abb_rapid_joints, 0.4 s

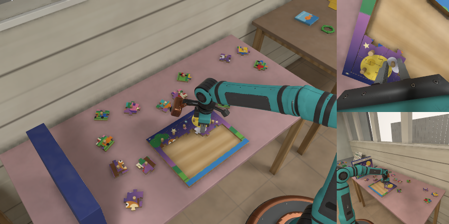R joints -18 3 115 0 62 -33, 617 185 28, 0 0 -100, -77 63 0, 26. Camera -29 746 1099, 56 -33 -76, -51 -86 0
MoveAbsJ [-18.3,3.1,114.8,0.1,62.0,-32.5], vmax, fine, tool0;
g_MoveTo 25.5;

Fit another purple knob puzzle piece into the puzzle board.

MoveAbsJ [-16.4,2.9,111.2,0.1,65.9,-35.5], vmax, fine, tool0;
